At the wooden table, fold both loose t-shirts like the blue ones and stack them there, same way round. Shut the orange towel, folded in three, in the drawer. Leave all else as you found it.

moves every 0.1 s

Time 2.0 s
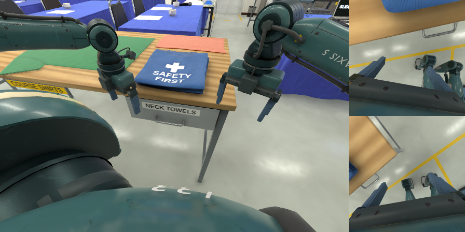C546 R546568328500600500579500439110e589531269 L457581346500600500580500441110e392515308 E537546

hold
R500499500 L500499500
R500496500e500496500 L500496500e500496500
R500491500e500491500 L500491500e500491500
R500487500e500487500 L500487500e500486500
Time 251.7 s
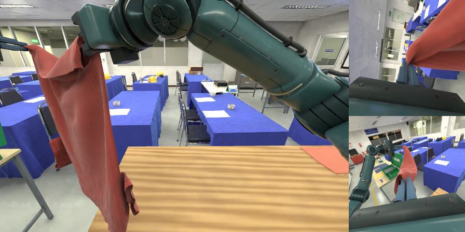C524 R454495333418521553554501584003e564519307 L371495388512518598498598483004e380537282 E500524

B508471501
B509469501
B510467501
B510465501
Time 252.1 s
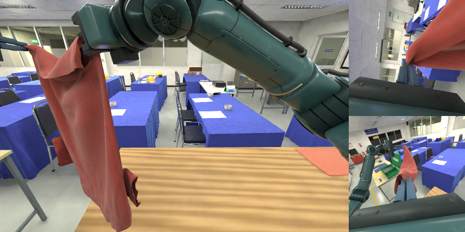C524 R454495333418521553554500584003e564519307 L371495388512518598498598483004e380537282 E500524

B510464501
B511463501
B511462501
B511462501
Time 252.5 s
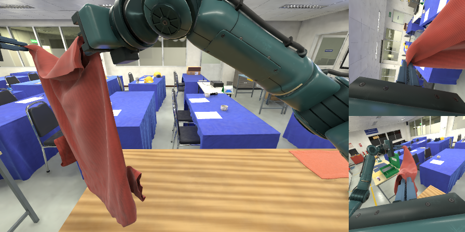C524 R454495333418521553554501584003e564519307 L371495388512518598498598483004e379537281 E500524

B511463501
B511464501
B510465501
B509467501
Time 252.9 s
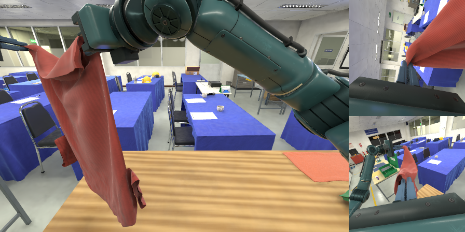C524 R454495333418521553554501584003e564519307 L371495388512518598498598483004e380537281 E500524

B509469501
B508471501
B507474501
B506478500
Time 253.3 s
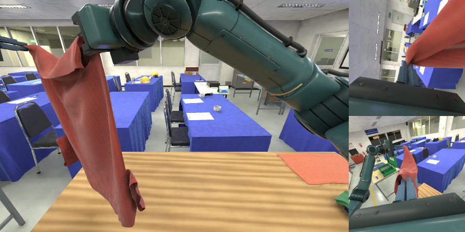C524 R454495333418521553554501584003e564519307 L371495388512518598497598483004e380537282 E500524

B506482500
B505485500
B503488501
B502492501
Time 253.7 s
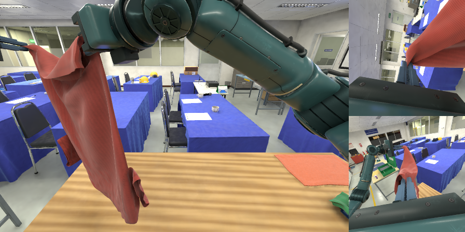C524 R454495333418521553554501584003e565519307 L371495388512518598497598483004e381537282 E500524

hold
hold
hold
hold
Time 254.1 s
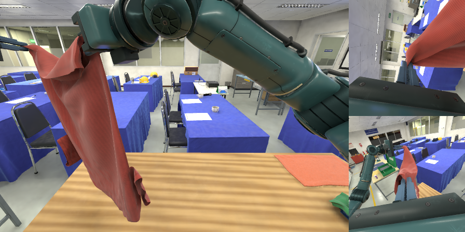C524 R454495333418521553554501584003e566519307 L371495388512518598498598483004e382537282 E500524

hold
hold
hold
hold
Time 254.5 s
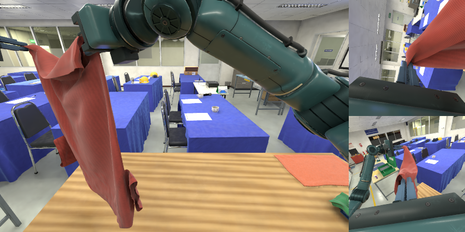C524 R454495333418521553554501584003e566519307 L371495388512518598498598483004e382537282 E500524

hold
hold
E514511
E541534
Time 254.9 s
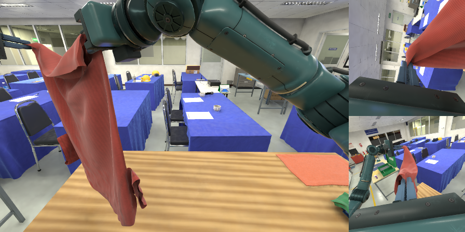C525 R457494334420521555557501582003e568518305 L376494392515518597497598483004e383536286 E502525

E571559
E587573
E582569
E556547
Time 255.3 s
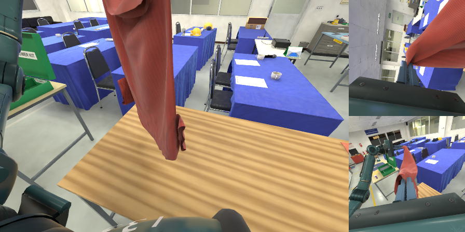C542 R495489345443521579581501558003e589513281 L438489426547518587491598485004e409531324 E521542

hold
hold
hold
hold
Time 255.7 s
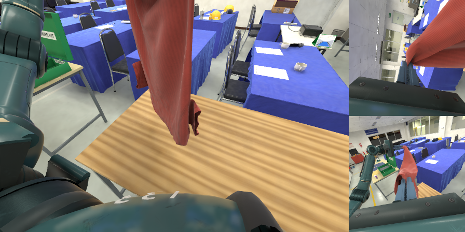C545 R502488346448521583585501553003e592512275 L450488431552518583490598485004e415530330 E525545

hold
hold
hold
hold
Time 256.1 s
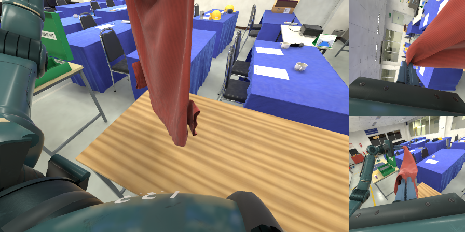C545 R502488346448521583585501553003e592512275 L450488431552518583490598485004e415530330 E525545

hold
hold
hold
hold
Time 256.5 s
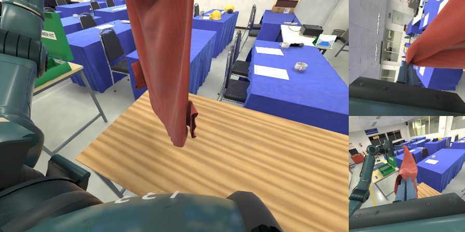C545 R502488346448521583585501553003e592512275 L450488431552518583490598485004e415530330 E525545

hold
hold
hold
hold
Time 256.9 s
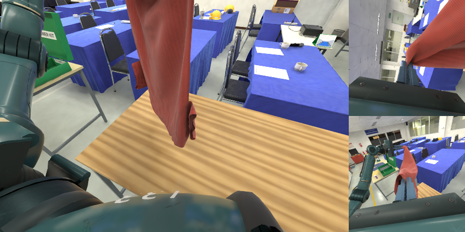C545 R502488346448521583585501553003e592512275 L450488431552518583490598485004e415530330 E525545

hold
hold
hold
hold
hold
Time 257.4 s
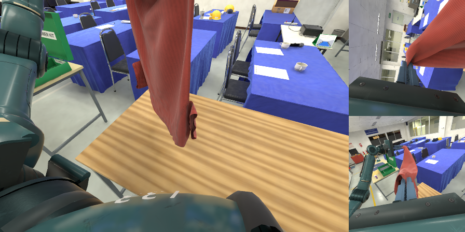C545 R502488346448521583585501553003e592512275 L450488431552518583490598485004e415530330 E525545

hold
hold
hold
hold
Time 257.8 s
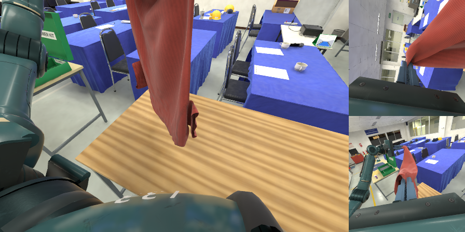C545 R502488346448521583585501553003e592512275 L450488431552518583490598485004e415530330 E525545

hold
hold
hold
hold
R503506494496500500500 L514506500501501503500
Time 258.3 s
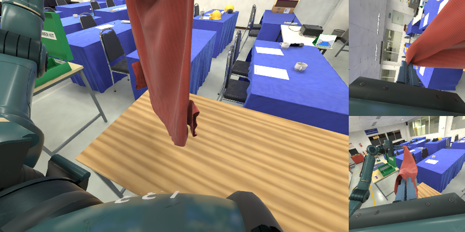C545 R502488346448521583585501553003e592512275 L450488431552518583490598485004e415530330 E525545

R506512489491500500500 L527512500502503507500
R509515487490500499500 L534514500502504509500
R509515487490501499500 L533514499502504509500
R508515487490501500500 L531515498502504508500
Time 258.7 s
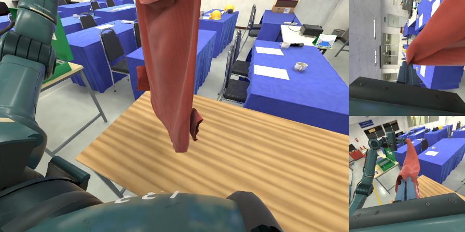C545 R505494341449533580585507552003e595512274 L463493430554522581478597489004e418532332 E525545

R507515487490500500500 L529516497502503508500
R508517487489500499500 L529516496502503508500
R509517487489501499500 L529517494502504508500
R509517487490504502500 L528517492502505508500
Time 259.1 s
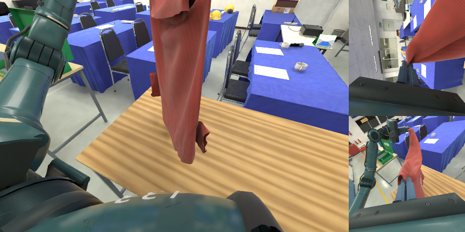C545 R509501335450545574586514549003e598513272 L476501429556526579466594493004e421535333 E525545

R508518487491508504500 L526518491502505508500
R509519487491511505500 L526520491502505508500
R509520487490511505500 L526520491502506508500
R510521487490511505500 L526521491502506508500
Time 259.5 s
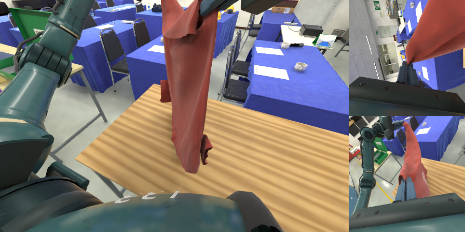C545 R513509330457552574590526534003e601514270 L488509425558531575454589499004e422538334 E525545

R510521487491511505500e507500494 L525521490502505508500
R510521487491512505500 L524521490502505508500
R510521487490512505500 L524521490502506508500
R509522487490511506500 L525523491502506508500
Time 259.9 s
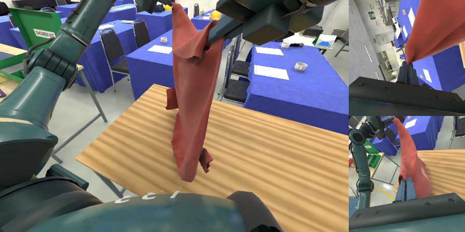C545 R517519324465560572592537513003e604515268 L499519420560536571444583505004e424541335 E525545

R510523487491511506500 L525523491502505508500e504503501
R511523486491511505500 L525523490502505508500
R510522486490511505500 L524522490502506507500
R510522487490511505500 L524523490502506508500
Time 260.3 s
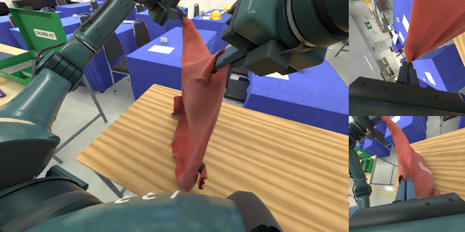C545 R521529318471567568589546493003e607518266 L510529416562541567436576513004e427543336 E525545

R511523488491512505500 L524523490502505508500
R511523487491512505500 L524522489502505508500
R511522487490511505500 L525522488502506508500
R511521487490511506500 L524522489502506508500
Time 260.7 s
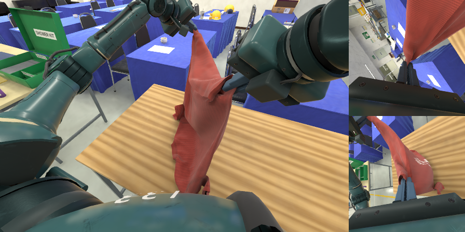C545 R526539313477575563582550471003e609522265 L521539411562547563428567521004e432545337 E525545

R511521487491511505500 L524522489502505508500
R511521488492512505500 L524522489502505506500
R512521488493513504500e507504493 L524521489502505505500
R512521488493513504500 L524520489502504505500
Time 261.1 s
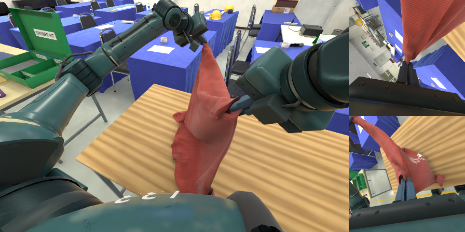C545 R531549308482580557571551450003e613525262 L531548406562551560424559528004e437548337 E525545

R512520488494514504500 L525520488502504505500
R512520487494514504500 L525521488502504505500
R512520488494513504500 L524521489502504505500
R512520488493513504500 L524520488502504505500
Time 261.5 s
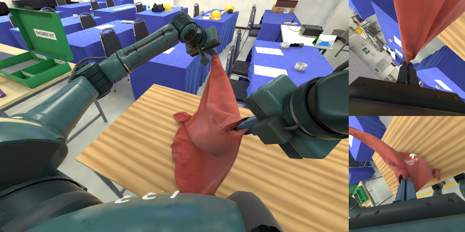C545 R536556303487584553557550435003e615529259 L541556401562554558422553534004e444550338 E525545

R513520488493514504500 L524520488502504505500
R513520488494514504500 L524521488502504505500
R513520488494513504500 L524521488502504504500
R513520488494513504500 L524520488502504504500
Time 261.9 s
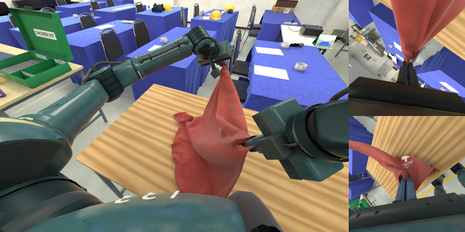C545 R542567297492589545537545419003e619534256 L553567395561557555421545541004e451553338 E525545

R513520488494513504500 L524520488502504505500
R513520488494513504500 L524520488502505505500
R513520488493514504500 L524520488502505505500
R513520488493514504500 L524520487502504505500
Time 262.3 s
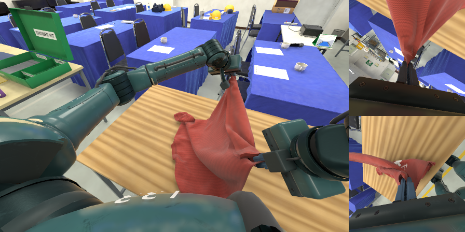C545 R548576293495592538516538409003e622539250 L564576390560560552421538548004e460555337 E525545

R514520488494513504500 L524519487502504505500
R514519488494513504500 L524520487503504505500
R514519488493513504500 L524520487503504505500
R514519489493514504500 L523520487502504505500
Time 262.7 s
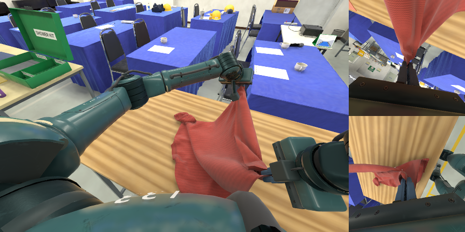C545 R554585288496595529496529404003e625544242 L574584384559563551421530554004e470557334 E525545

R513518490494513503500 L522518488501504504500
R508511493497508502500 L514511492
R503504497 L504503497501501501500
hold
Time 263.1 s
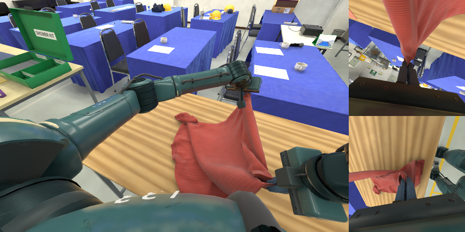C545 R558590285496597525483524404003e627547237 L580589381558564550422526557004e476558332 E525545

L499500501
hold
hold
hold
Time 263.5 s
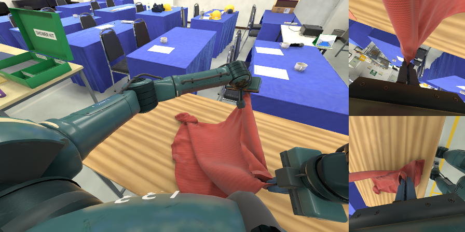C545 R558590285496597525483524404003e627547237 L580589381558564550422526557004e476558332 E525545

hold
hold
hold
hold
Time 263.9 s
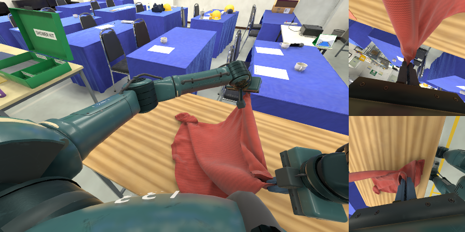C545 R558590285496597525483524404003e627547237 L580589381558564550422526557004e476558332 E525545

hold
hold
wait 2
B500498500
B500495500
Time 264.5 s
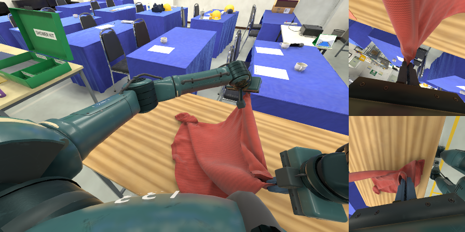C545 R558590285496597525483524404003e627547237 L580589381558564550422526557004e476558332 E525545

B500489500
B500484499
B500479499
B500475500
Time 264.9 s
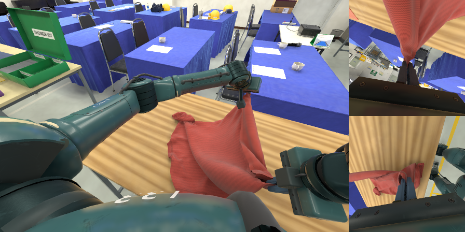C545 R558590285496597525483524404003e628547236 L580589381558564550422526557004e477558331 E525545

B500471500
B500469499
B500467499
B500465499
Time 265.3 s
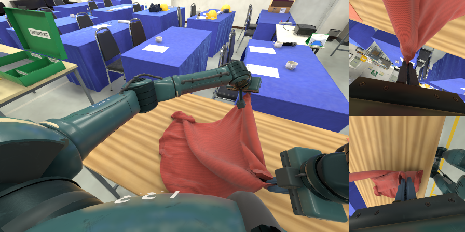C545 R558590285496597525483524404003e629547236 L580589381558564550422526557004e478558331 E525545

B500464499
B499464499
B499464499
B500466499
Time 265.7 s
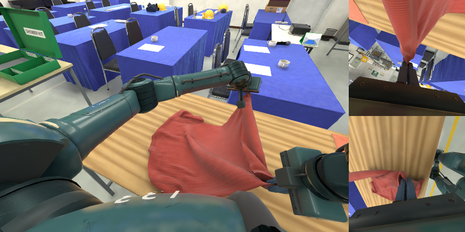C545 R558590285496597525483524404003e629547236 L580590381558564550422526557004e478558331 E525545

B500469500
R500500501499500500500 B500472500
R499499500 B500475499
B500478499
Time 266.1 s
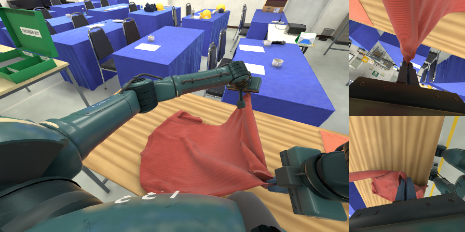C545 R558590285496597524483523404003e627547237 L580589381558564550422526557004e476557332 E525545

B500483500
B500488500
B500493500
hold
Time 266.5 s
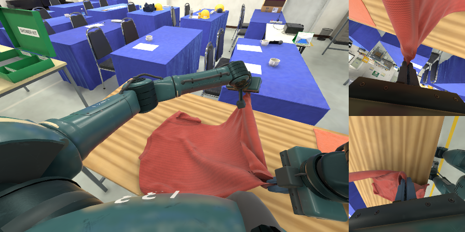C545 R558590285496597524483523404003e627547237 L580589381558564550422526557004e476557332 E525545

hold
hold
hold
hold
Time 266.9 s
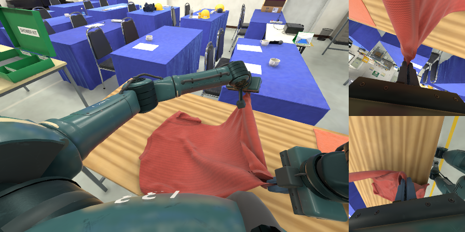C545 R558590285496597524483523404003e627547237 L580589381558564550422526557004e476558332 E525545

hold
hold
hold
E489506
E468517
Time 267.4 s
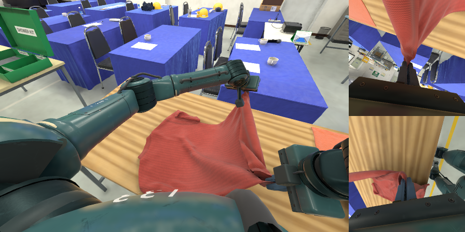C545 R558589285496597524484523404003e627547238 L579589382558564550422526556004e475557332 E525545

E450527
E448528
hold
hold
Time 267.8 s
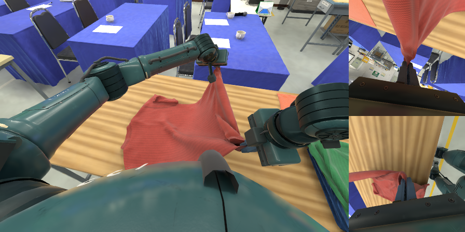C551 R546588297491597523503523403003e623545265 L548588396547564561412526540004e456556326 E513551

hold
hold
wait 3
R500501500
R500505500e500505500 L500505500e500505500
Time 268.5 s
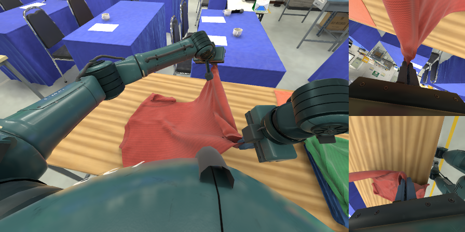C552 R545588298491597523505523403003e623545267 L545587397546564562411526538004e454556326 E512552

R500512500e500512500 L500512500e500512500
R500519500e500518500 L500519500e500519500
R500524500e500523499 L500524500e500522500
R500525500e500524499 L500526500e500523499
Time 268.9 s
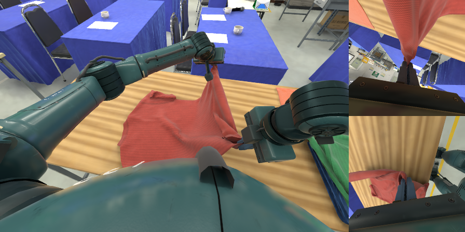C552 R545588298491597523505523403003e623547267 L545588397546564562411526538004e454557326 E512552

R500522500e500521499 L500522500e500521500
R500519500e500519500 L500519500e500520500
R500518500e500519500 L500518500e500519500
R500518500e500519500 L500518500e500518500
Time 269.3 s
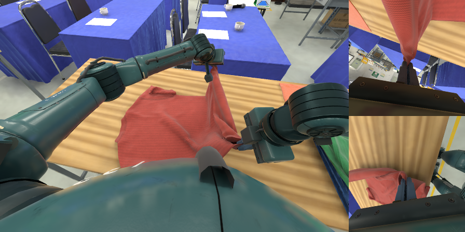C552 R545589298491597523505523403003e623546267 L545589397546564562411526538004e454557325 E512552

R500518500e500518500 L500517500e500518500
R500518499e500517500 L500517500e500518500
R500517499e500517500 L500518500e500518500
R500517500e500518501 L500517500e500517501
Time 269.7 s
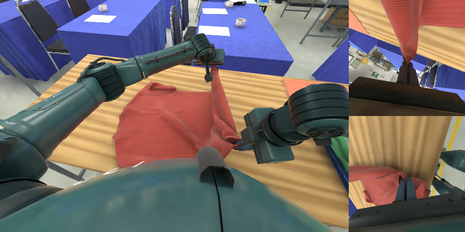C552 R545589298491597523505523403003e623546267 L545589397546564562411526538004e454557325 E512552

R500513500e500516502 L500513501e500516501
R500506500
L500501500
hold
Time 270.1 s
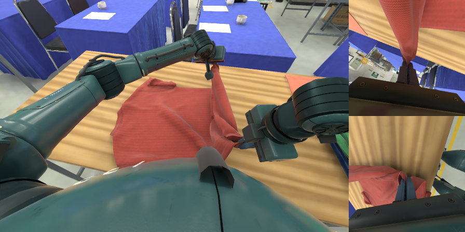C552 R545587298491597523505524403003e623544267 L545587397546564562411526538004e454555326 E512552

hold
L500501500
hold
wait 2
B500497500
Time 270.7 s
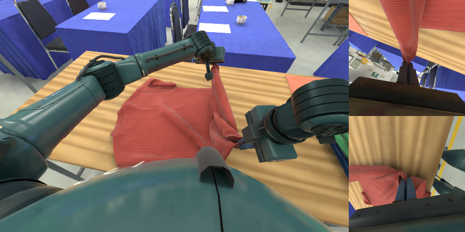C552 R545588298491597523505523403003e623545267 L545587397546564562411526538004e454555326 E512552

B500492500
B500485500
B500478500
B500473499
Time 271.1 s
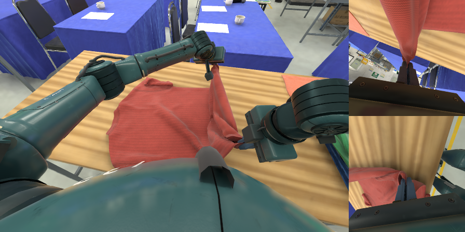C552 R545588298491597523505523403003e623545267 L545587397546564562411526538004e455555326 E512552

B500469499
B500467499
B500466500
B500467500
